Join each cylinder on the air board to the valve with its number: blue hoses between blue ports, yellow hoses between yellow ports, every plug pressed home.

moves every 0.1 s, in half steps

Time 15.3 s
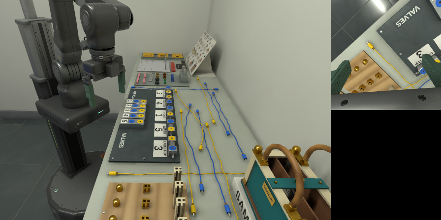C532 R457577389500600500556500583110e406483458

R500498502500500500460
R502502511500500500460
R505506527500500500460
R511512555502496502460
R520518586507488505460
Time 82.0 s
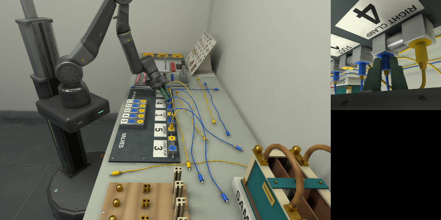C532 R509629488555569452563504578012e450504502

hold
hold
R498498502
R493486507
R488466510
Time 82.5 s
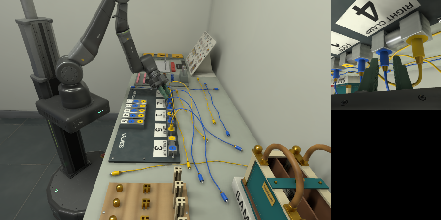C532 R509626489555568452563503578021e448503502

R503436505496498497500
R525412495490494498500
R544414484474484507500
R554430476457474520500
R556448474449470533500
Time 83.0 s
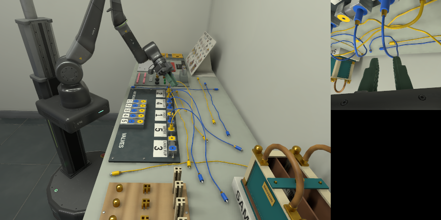C532 R518607486557562445550527582021e438495499

R552460474447470538500
R550470473451472543500
R552476474452474546500
R554484474455476550500
R555490472458476555500
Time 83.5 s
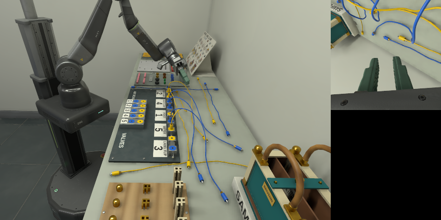C532 R533600479546558432506574567021e445500500

R556498473462476558500
R556504474465476560500
R554514476471474564500
R551520478475474564500
R549528479479472565500
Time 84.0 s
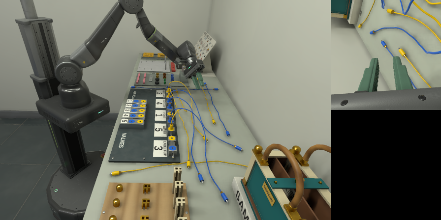C532 R549604472528560425447575540021e460512501

R545534480484470568500
R540540482490468571500
R540544484494468570500
R540550482498466569500
R539554479503464568500
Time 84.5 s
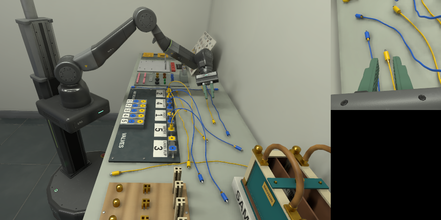C532 R561616467508567427404525513021e475531501

R536562475505470556500
R530566471504478540500
R517554477502488521500
R504532482
R498512491500500500500
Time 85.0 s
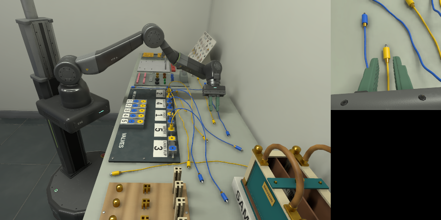C532 R566630461500570429400500500021e485548497

hold
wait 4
R498496500
hold
hold
hold
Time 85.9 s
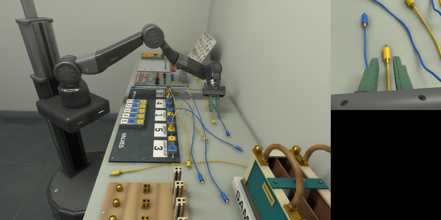C532 R567630461500570429400500500021e485548497

R497512485
R496524471
R495530464502498500500
R496528469
R496528479
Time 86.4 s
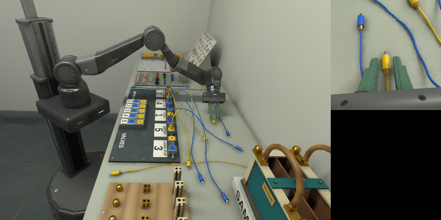C532 R566637454500571430400500499021e486550494

R498524487
R497516495
R496508497
R498502500
R498500500500500498500
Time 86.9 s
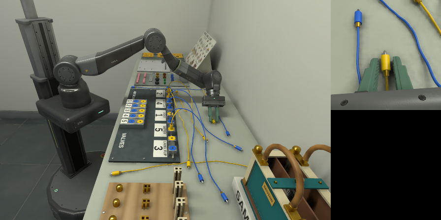C532 R566641453500571430400500499021e487553493

hold
R498500500500500500479
hold
hold
hold
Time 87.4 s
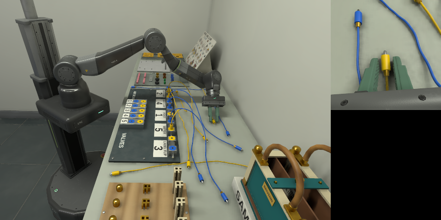C532 R566641453501571430400500499014e487553493

hold
hold
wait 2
R494482499
R491462494
R479430484504502499500
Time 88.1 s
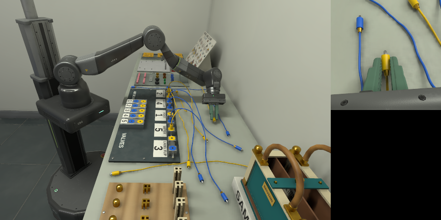C532 R565636452500571430400500499012e486550493

R465412471510506500500
R456402463523510498500
R449406459537512497500
R444412454550514496500
R439420449558516495500
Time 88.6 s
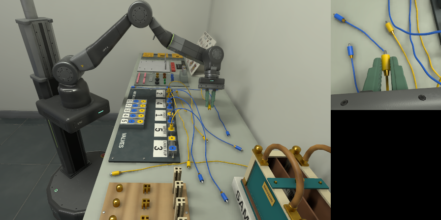C532 R553611441497590456400502510012e473523481

R432434444560516494500
R425448438561516490500
R420464433560516487500
R418476431556518485500
R418488433555520482500
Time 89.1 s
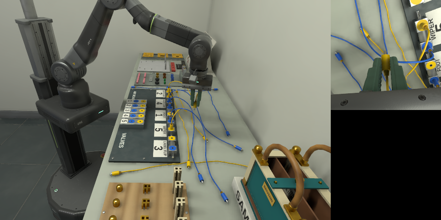C532 R532601424507599509404504527012e454505459

R416496432555522478500
R418506433554526474500
R420516433550530473500
R425534438546532474500
R433554446543532478500
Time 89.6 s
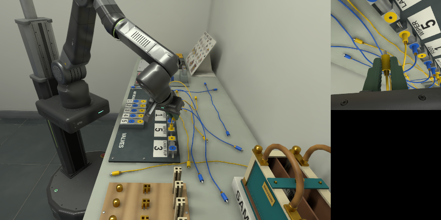C532 R511606406537580547416507554012e439502437

R456580467535524489500
R478594487527514497500
R505578515514506501500
R520550533
R522522535
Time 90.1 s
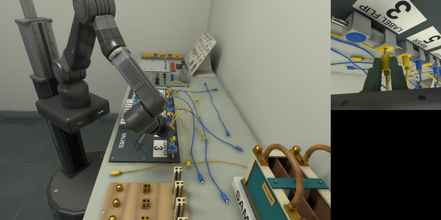C532 R509625407544570555422500562012e444513423

R515506525
R508500512
hold
R500498502
hold
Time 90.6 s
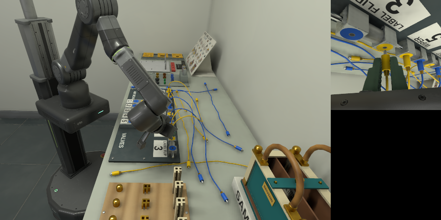C532 R511626409544571555422500562012e446513425

R498498502
hold
R498500502
hold
R500500502
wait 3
R500502502500502500500
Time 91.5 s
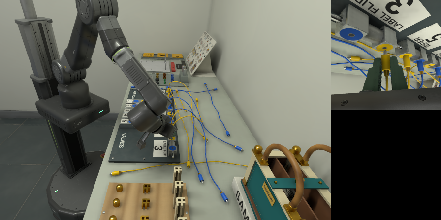C532 R511626409544571555422500562012e446514425

R500504502
R500506502
R500508502
R500512502
R500516502
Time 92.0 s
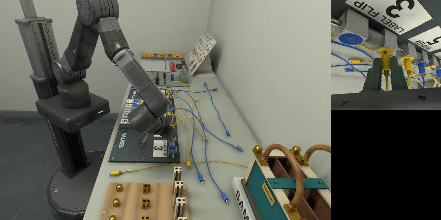C532 R511628409545571555422500563012e447515424

R500522502
R499528504
R501528504
R501524504
hold
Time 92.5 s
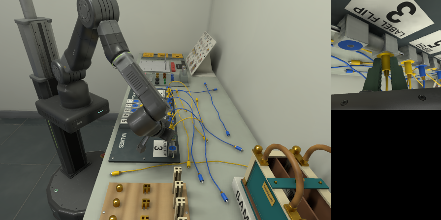C532 R511630409546569556422501563012e447516423

hold
R501524506
R503524507
R504524509
hold
hold
R503524507
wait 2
R501514504500500502500
R500504502
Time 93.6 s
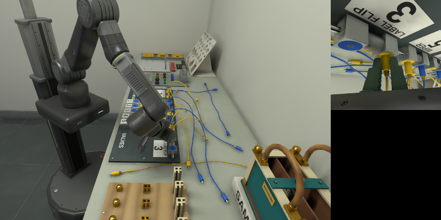C532 R511630409546569556422500563012e447517422

R500498502500502500500
R500496502
R500494502500500500500
hold
hold
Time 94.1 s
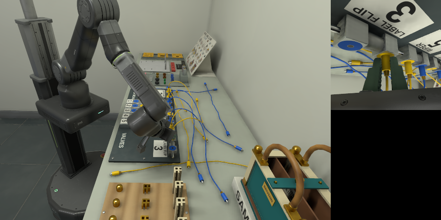C532 R512630409546569556423500563012e447516423

R500494502500500500510
R498494502500500500509
R498494502500500498500
hold
hold
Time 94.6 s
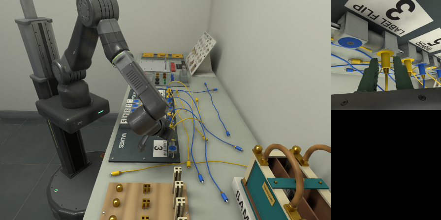C532 R511629409546569556423500563021e447515423

hold
R496494497
R490478490
R489450485498498500503
R493418486493498496500
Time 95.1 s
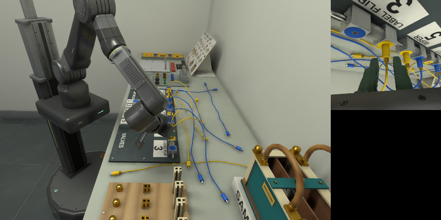C532 R510621406546570555422501563021e444513424

R516410503482488500500
R551428529466472507500
R582456547452462517500
R592476551442458523500
R594486551436460524500
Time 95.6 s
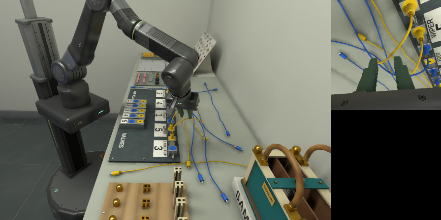C532 R527607415521592533406509534024e448506442

R595494554433464521500
R595502556429468516500
R597508556428470514500
R597516554429472510500
R595528554427474506500
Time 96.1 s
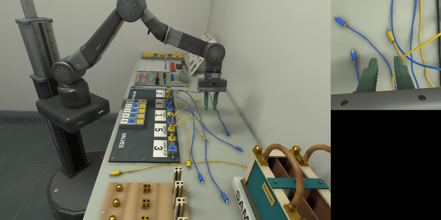C532 R554609430506596472400506500024e467516467

R589544553428474502497
R584560549433474501500
R574570537445478499500
R559576520464484499500
R538566502482492498503
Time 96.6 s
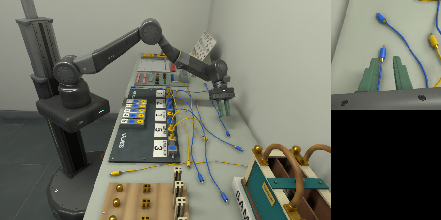C532 R575625440514572432402500480021e483541484

R516548489
R502526488498500500500
R498510491
hold
hold
hold
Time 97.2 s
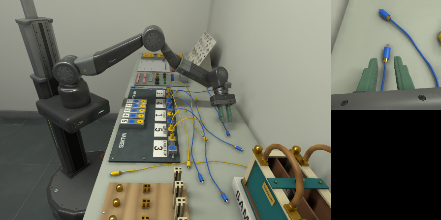C532 R577630438514571431402500479024e487548484

hold
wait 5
R499510485
R502522470500498498500
R503530464
R502528468
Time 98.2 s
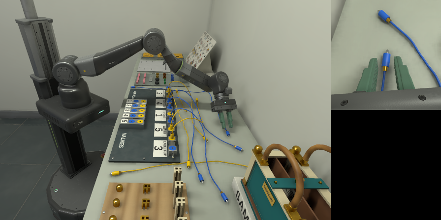C532 R577636432515571431402500479024e488551481

R502526478
R500522488
R499516496
R498510500
hold
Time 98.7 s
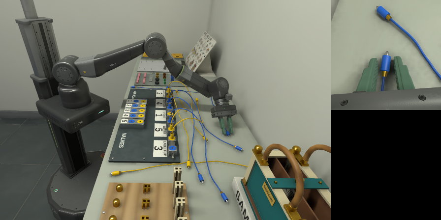C532 R578641430515571431402500479024e489555479

hold
R498498500500500500476
hold
hold
hold
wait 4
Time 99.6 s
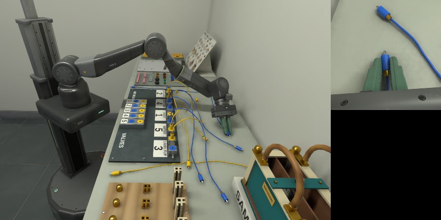C532 R578641430515571431402500479012e489555479

R494482499
R491460496
R476430485504502499500
R458410475509506498500
R445400467521514496500
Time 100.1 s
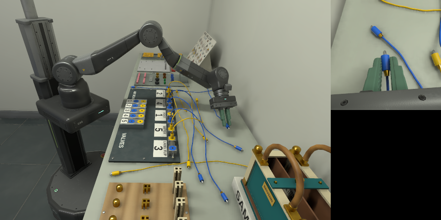C532 R572625426514574434402503482012e484542477

R438404463534520495500
R431412460547524491500
R423422456555528489500
R416436453559528489500
R410450449560528487500
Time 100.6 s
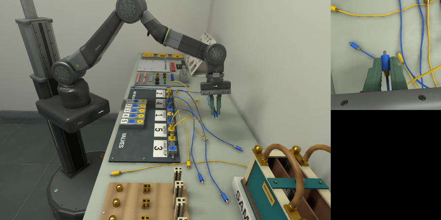C532 R552604415511595472402515509012e467517464

R407464447560528485500
R401478444560530485500
R401490444558530483500
R401498444559532481500
R401506444559534479500
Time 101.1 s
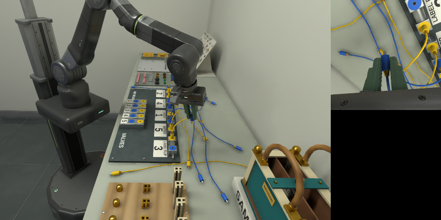C532 R526601400527594520412515546012e448505444

R405516446558536477500
R410534451553538478500
R421554456551536482500
R447580471541528490500
R473594491531518498500
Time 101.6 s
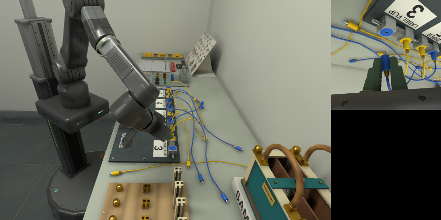C532 R506616388551572546433500574012e437509422

R504580513516508501500
R523552527
R527524530
R520508522
R510500512
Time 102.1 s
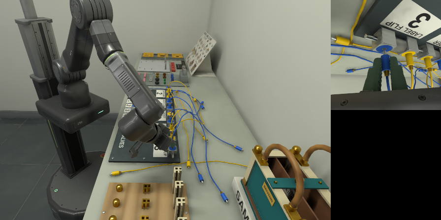C532 R511626394552571548434497575012e443516418

R503498505
hold
hold
hold
hold
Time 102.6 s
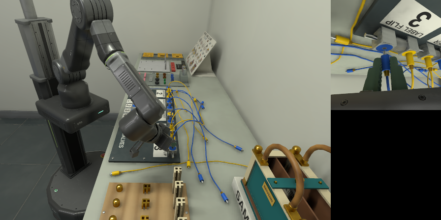C532 R511626394552571548434497575012e443516419

R500498502
R501498504
hold
hold
hold
R498502500500500498500
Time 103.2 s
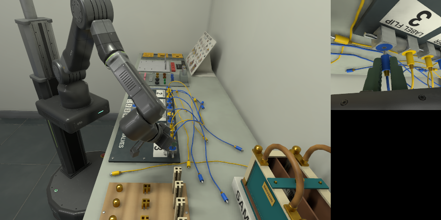C532 R512626394552571548434497575012e443516419

R498506500
R500508502
R500508502
R500512502
R500518502
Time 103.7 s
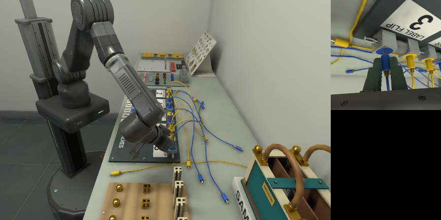C532 R512628394553570549434497575012e444518418

R500524502
R501528504
R501532504
R501532504
R501526504
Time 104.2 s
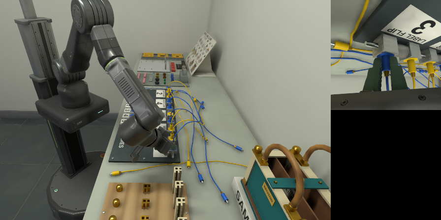C532 R512630394554569549434498575012e445519416

hold
hold
R499514504500500502500
R500504502500500500500
R500500502
R500496502
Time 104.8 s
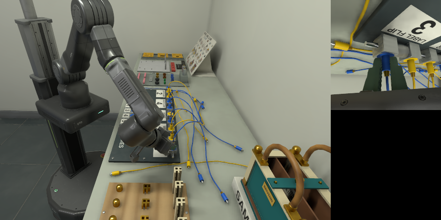C532 R512630394554568549434498575012e444519416

R500496502500500500500
hold
hold
R500496502500500498510
R500496502500500498509
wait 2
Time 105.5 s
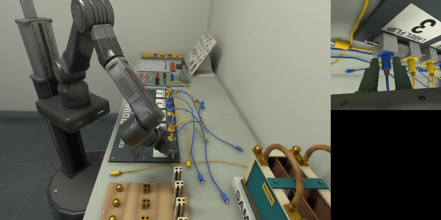C532 R512629394554568549434498575021e444519416

R498498502
hold
R495492497
R487480491
R465468479497502505500
R437462467495502515500
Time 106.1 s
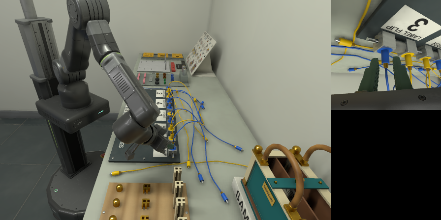C532 R507624390553570548435497576021e441516417

R427468467490500531500
R432488472480498549500
R443504480471498562500
R449508482464498566500
R451508482461500564500
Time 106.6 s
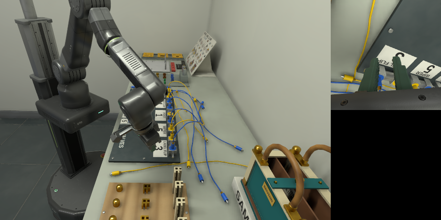C532 R490623383510595529439483578021e440509425

R451508482457500561500
R451508482454500558500
R453506482450498555500
R453502482447496553500
R453500482445492548500
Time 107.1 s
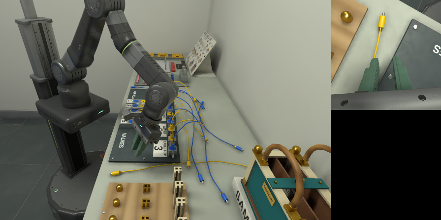C532 R477624378461591486446490584021e449510435

R453508480449490543500
R453520478454490538500
R461528482468492526506
R474528487487496514500
R485520493
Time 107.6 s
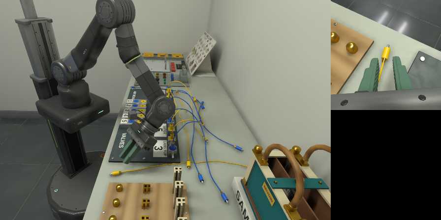C532 R467630373442571459442500582021e458517436

hold
hold
hold
hold
hold
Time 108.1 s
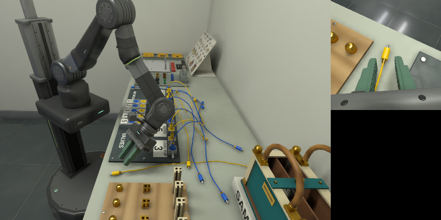C532 R467630373442571459442500582027e458518435

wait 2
R487512491498496500500
R475524483498492500500
R469530480500490500500
R473528482500490500500
R480526488
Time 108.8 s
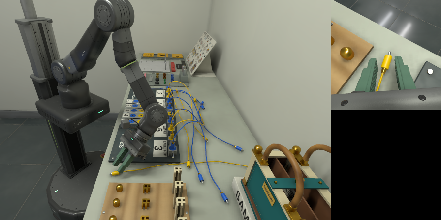C532 R462637369445571455437500578027e457520431

R489524494
R496518499
R498510502
hold
hold
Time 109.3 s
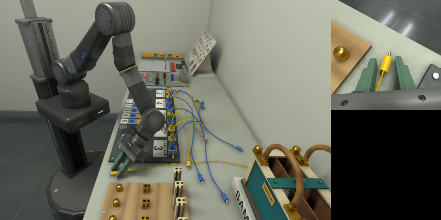C532 R460641368445571455436500577026e458522429

R498500500500498500473
hold
hold
hold
hold
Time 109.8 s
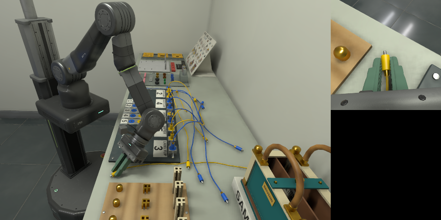C532 R460641368446571454436500577012e458522429

hold
hold
hold
R499482504
R505462513
R522446545507496493500
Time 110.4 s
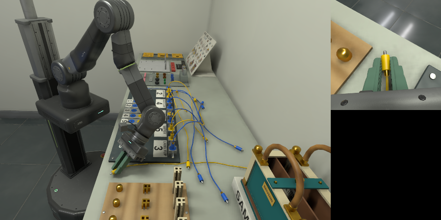C532 R461637369446571454436500577012e457520431

R537442579517494487500
R546450597534498472500
R549464602551504459500
R551478602559506451500
R551488602560506447500
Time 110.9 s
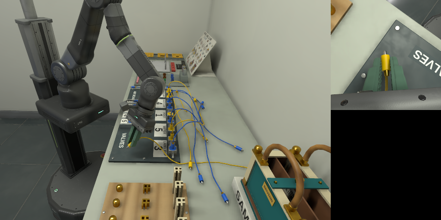C532 R473626393471594483434493575012e445503445

R553494604558504444500
R555498605556504442500
R554500607553506441500
R554500607548508442500
R556500609542510443500
